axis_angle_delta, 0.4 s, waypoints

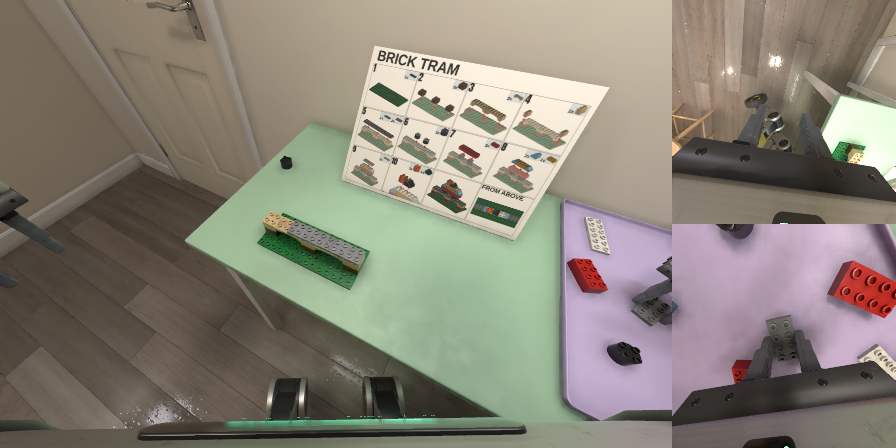R 259 -570 17, 0 0 -100, 88 48 0, 31. L 280 399 171, 0 0 -100, 88 -48 0, 46. Base. Head -1 53. Camera 114 -1 460, 61 -1 -80, -1 -100 0

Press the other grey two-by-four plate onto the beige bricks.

right position: 0.3 1.2 3.6; rotation: -0.02 0.00 -1.00 1.4; gripper: 0.0
left position: 0.0 0.0 0.0
base: 0.0 0.0 0.0
